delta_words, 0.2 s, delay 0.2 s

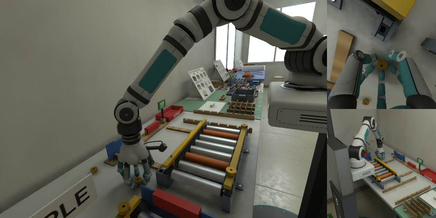R -120 400 461, 0 100 0, -83 0 -55, 38, tips 0 -27 147, 26 -9 147, 16 22 146, -15 22 147, -26 -9 147. Base. Camera 421, -2 31 95, 100 8 0

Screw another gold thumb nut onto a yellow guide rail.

R down 3 away 1 close 5t500504500i497501500m498498500r502497500l504501500
